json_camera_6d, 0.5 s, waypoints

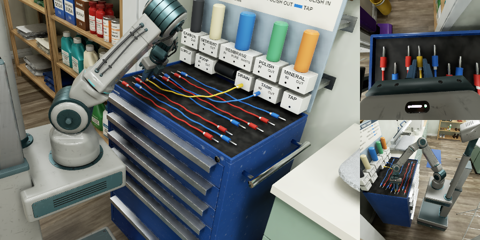R -146 -181 1396, -43 53 73, 69 -32 65, 14. Base. Camera 588, 8 -85 -51
{"arm": {"position": [-0.146, -0.181, 1.396], "rotation": [-0.578, -0.783, 0.232, 0.693, -0.320, 0.646], "gripper": 0.014}, "base": [0.000, 0.000, 0.000]}

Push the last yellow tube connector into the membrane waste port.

{"arm": {"position": [-0.135, -0.199, 1.380], "rotation": [-0.544, -0.797, 0.262, 0.731, -0.297, 0.614], "gripper": 0.000}, "base": [0.000, 0.000, 0.000]}
